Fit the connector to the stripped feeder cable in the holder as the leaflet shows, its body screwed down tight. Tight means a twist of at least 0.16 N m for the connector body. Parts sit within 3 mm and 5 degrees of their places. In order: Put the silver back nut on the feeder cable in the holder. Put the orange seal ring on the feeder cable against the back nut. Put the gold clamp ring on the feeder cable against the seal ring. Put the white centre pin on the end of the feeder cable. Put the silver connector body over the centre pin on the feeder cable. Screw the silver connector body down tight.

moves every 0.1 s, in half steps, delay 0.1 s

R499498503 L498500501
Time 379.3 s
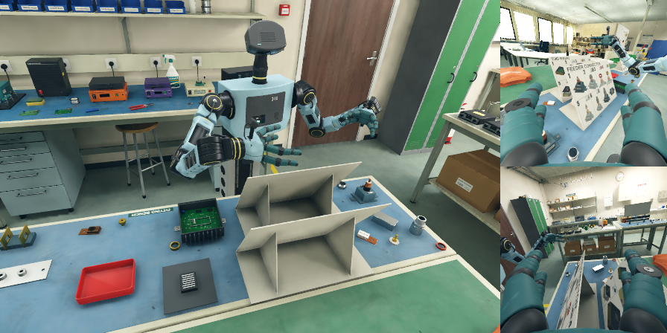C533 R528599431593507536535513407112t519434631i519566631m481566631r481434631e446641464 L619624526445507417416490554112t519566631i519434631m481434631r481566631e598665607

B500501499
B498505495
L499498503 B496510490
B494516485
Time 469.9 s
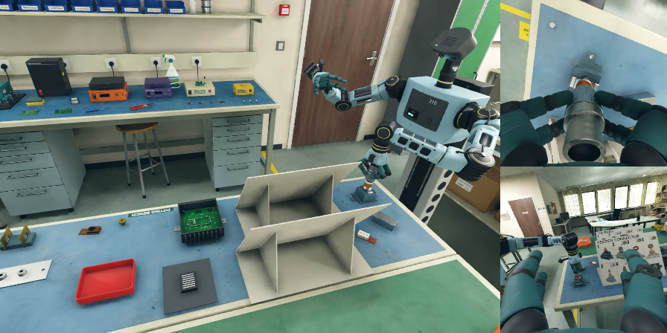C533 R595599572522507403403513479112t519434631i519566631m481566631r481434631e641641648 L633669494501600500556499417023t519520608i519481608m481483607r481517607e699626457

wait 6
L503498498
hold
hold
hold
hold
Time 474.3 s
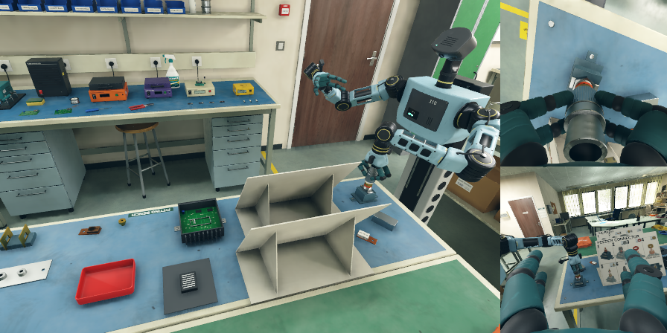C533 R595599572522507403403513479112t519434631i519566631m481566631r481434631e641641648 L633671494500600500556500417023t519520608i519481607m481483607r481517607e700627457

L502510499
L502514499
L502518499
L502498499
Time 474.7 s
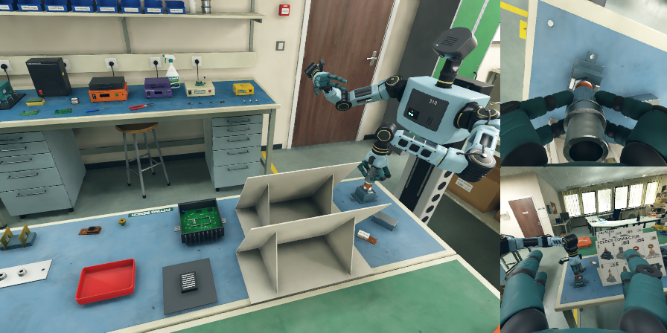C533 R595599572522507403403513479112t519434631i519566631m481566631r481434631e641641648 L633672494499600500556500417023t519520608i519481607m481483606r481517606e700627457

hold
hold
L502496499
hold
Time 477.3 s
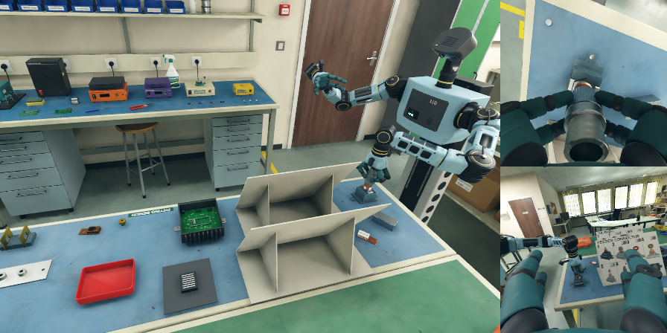C533 R595599572522507403403513479112t519434631i519566631m481566631r481434631e641641648 L633673493500600500556500417023t519520608i519481607m481483607r481517607e700627457

hold
hold
hold
L500490500
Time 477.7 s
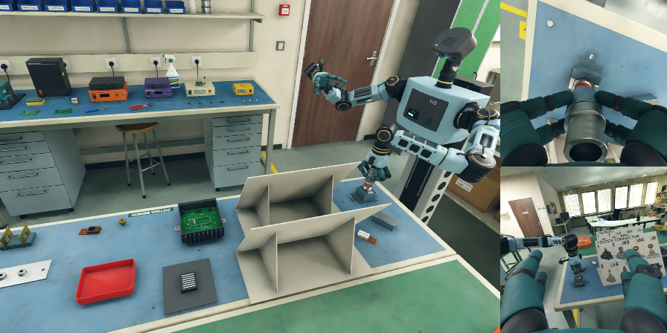C533 R595599572522507403403513479112t519434631i519566631m481566631r481434631e641641648 L633671493500600500556500417023t519520608i519481607m481483607r481517607e700627457

L500484500499500498500
L500484500
hold
Li500508495m500504498r500494496
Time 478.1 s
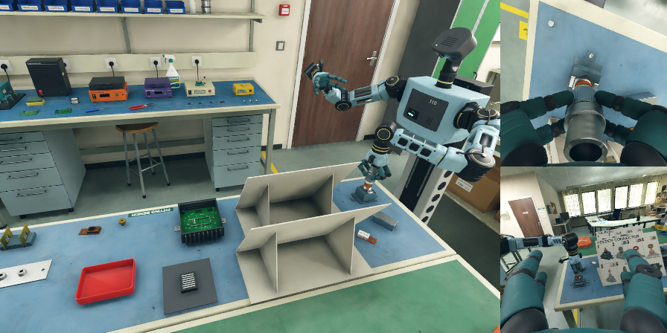C533 R595599572522507403403513479112t519434631i519566631m481566631r481434631e641641648 L633670493500600500556500417023t519520608i519481607m481483607r481517607e699627457

hold
hold
hold
L506498503
hold
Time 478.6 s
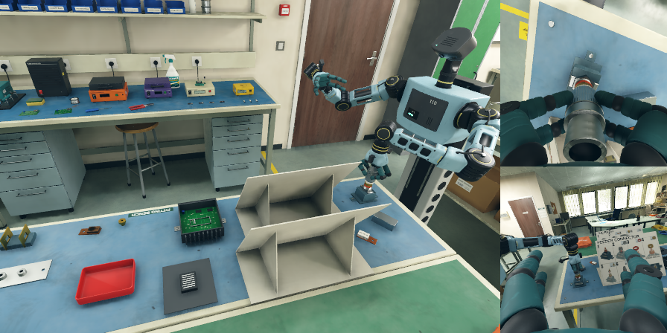C533 R595599572522507403403513479112t519434631i519566631m481566631r481434631e641641648 L633670493501600500556499417023t519520608i519481608m481483607r481517607e699626457

L506500503
L505500501
L504502500
L503504501
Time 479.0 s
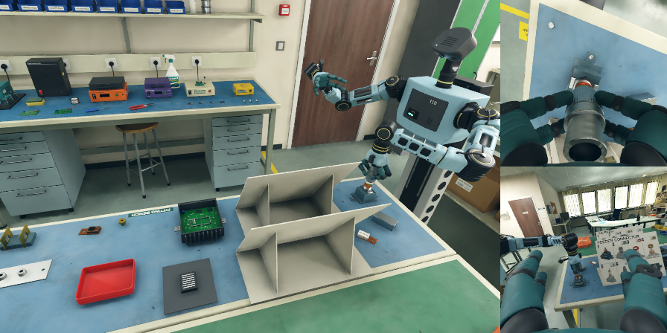C533 R595599572522507403403513479112t519434631i519566631m481566631r481434631e641641648 L633670494501600500556499417023t519520608i519481608m481483607r481517607e699627457

L503504501
L503506501
L503508501
L503510501
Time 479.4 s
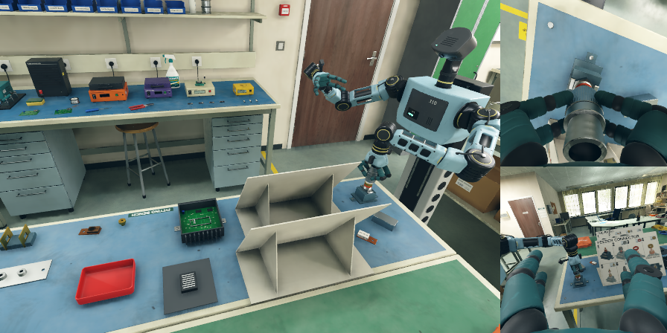C533 R595599572522507403403513479112t519434631i519566631m481566631r481434631e641641648 L633671494501600500556499417023t519520608i519481608m481483607r481517607e699627457

L502514499
L502498499
Lt500494496i500510494
hold
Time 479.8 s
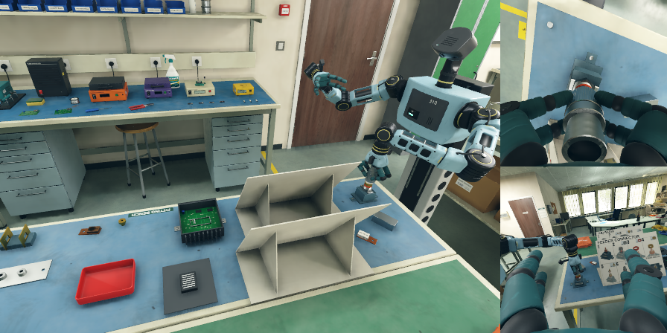C533 R595599572522507403403513479112t519434631i519566631m481566631r481434631e641641648 L634671494500600499556499417023t519520608i519480608m481483606r481517606e699627457

hold
hold
hold
hold
L503492501503498501500
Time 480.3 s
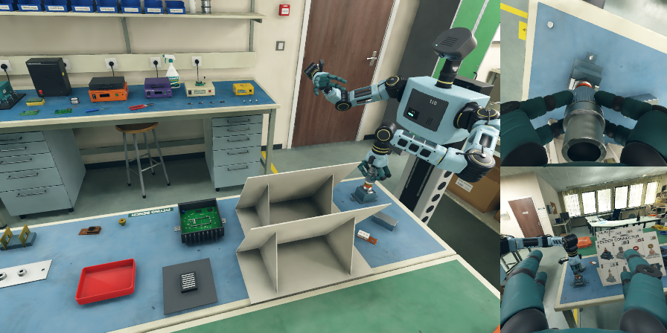C533 R595599572522507403403513479112t519434631i519566631m481566631r481434631e641641648 L633671494501600500556499417023t519519607i519481608m481483607r481517606e699627457

L504488500
L504488500i500510493m500506497r500493496
hold
hold
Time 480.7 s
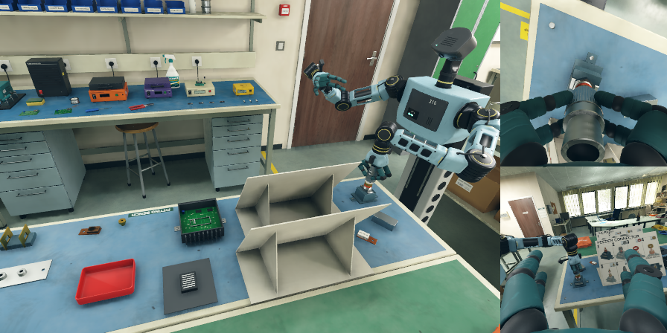C533 R595599572522507403403513479112t519434631i519566631m481566631r481434631e641641648 L633670494500600501557500418023t519519607i519480608m481483607r481517607e700627457

hold
L502496499
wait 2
L501498502
L501500502
L501502502
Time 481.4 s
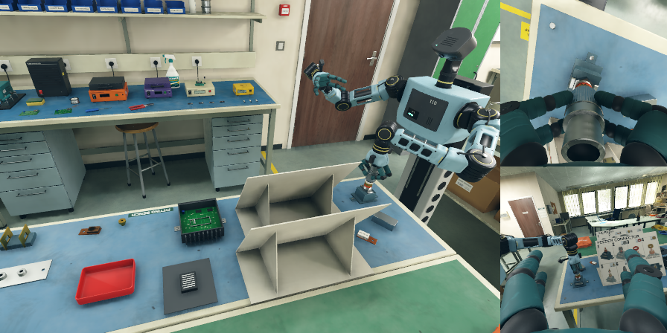C533 R595599572522507403403513479112t519434631i519566631m481566631r481434631e641641648 L633670494500600501557500418023t519519607i519481608m481483607r481517607e700627457

L501504502
L501504502
L503506501t500495497r500494496
L503508501
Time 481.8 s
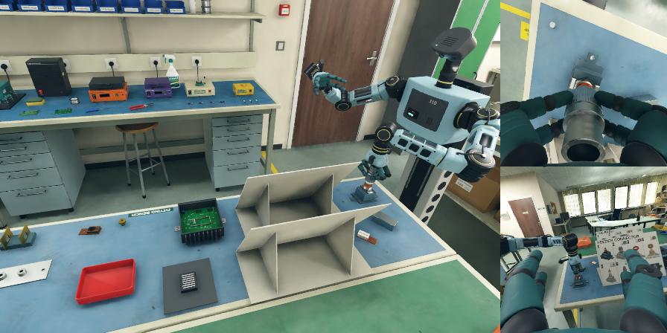C533 R595599572522507403403513479112t519434631i519566631m481566631r481434631e641641648 L633671494500600501557500418023t519519607i519481608m481483607r481517607e700627457

L503510501
L502514499
L502498499
Lt500494497i500511493
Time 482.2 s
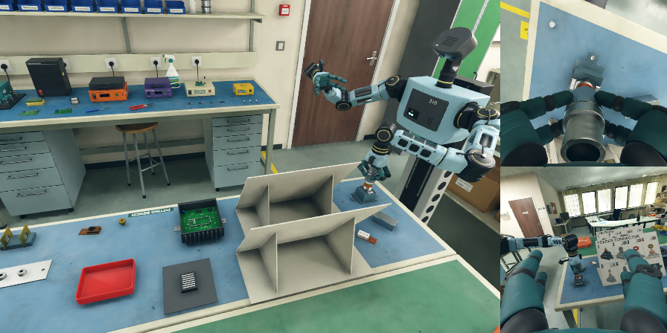C533 R595599572522507403403513479112t519434631i519566631m481566631r481434631e641641648 L633671494500600500557500418023t519519607i519481607m481483606r481517606e700627457

Lr500493498
Lr500493497
hold
hold
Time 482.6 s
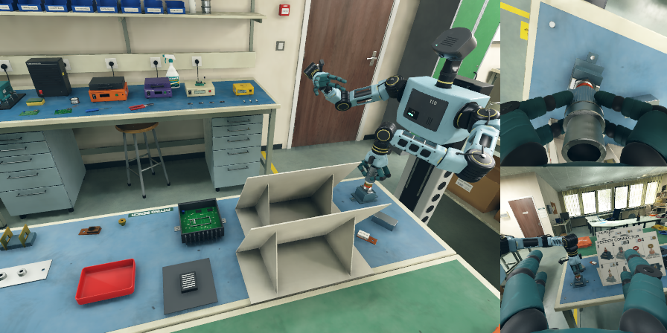C533 R595599572522507403403513479112t519434631i519566631m481566631r481434631e640641648 L633671494500600501557500418022t519519607i519481607m481483607r481517607e700627457

hold
L502494499498502501500
L502488499
hold
L503490501
hold
